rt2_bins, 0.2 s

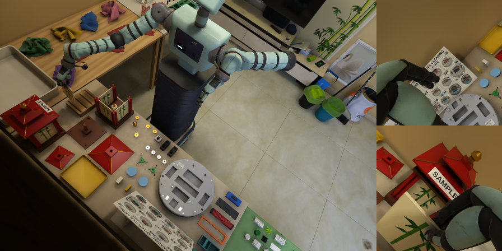R 627 -375 253, 0 -1 -100, 100 0 0, 0, tips 13 34 104, 17 46 104, 4 45 102. L 365 293 555, 1 0 -100, -100 -1 -1, 81, tips 13 10 103, 18 -89 104, 3 -90 105. Base. Camera 993 457 1320, -51 -15 -85, -59 78 22

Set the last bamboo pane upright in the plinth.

0 120 135 168 129 127 130 255 128 128 128 128 128 128 128 128 128 128 128 128 128 128 128 0 128 128 128 128 128 128 128 128 128 128 128 128
